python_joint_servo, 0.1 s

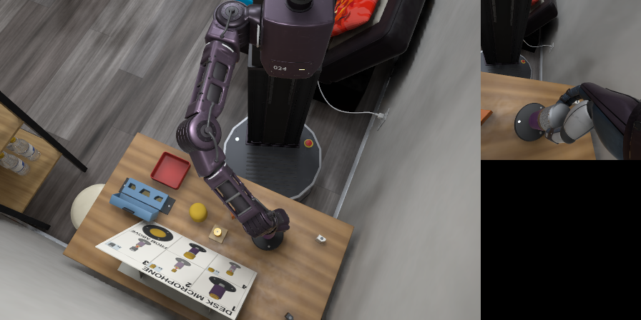R joints 89 15 -123 67 -48 54 92, 508 -27 947, 12 -19 -97, -50 84 -22, 42, tips 14 11 105, 20 66 105, 5 66 106, -8 34 55, -18 33 49. Torso joints 784. Base. Camera 751 -81 2092, -36 -4 -93, -7 100 -2
arm.servo_j([1.548, 0.262, -2.152, 1.168, -0.845, 0.949, 1.600])
arm.gripper.move(0.042)
arm.move_thumb(0.014, 0.011, 0.105)
arm.move_index(0.020, 0.066, 0.105)
arm.move_middle(0.005, 0.066, 0.106)
arm.move_ring(-0.008, 0.034, 0.055)
arm.move_little(-0.018, 0.033, 0.049)
torso.move(0.784)
base.move(0.000, 0.000, 0.000)

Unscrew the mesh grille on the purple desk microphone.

arm.servo_j([1.507, 0.192, -2.102, 1.040, -0.880, 1.174, 1.222])
arm.gripper.move(0.026)
arm.move_thumb(0.014, 0.030, 0.101)
arm.move_index(0.019, 0.057, 0.104)
arm.move_middle(0.005, 0.056, 0.103)
arm.move_ring(-0.008, 0.034, 0.053)
arm.move_little(-0.017, 0.033, 0.047)
